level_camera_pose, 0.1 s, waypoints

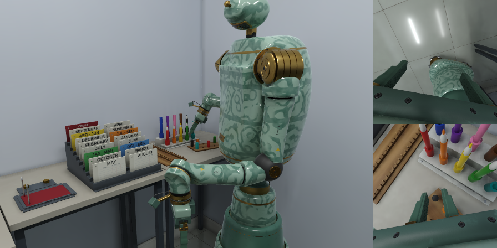R 28 418 1621, -50 87 2, 5 0 100, 28. L -23 547 793, 0 100 0, -18 0 98, 110. Base. Camera 1321, 0 23 97, 100 1 0
R507604655450587502505500600028 L494637448500600500482500598110 B500500500

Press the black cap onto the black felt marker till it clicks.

R507613654451587503506501600028
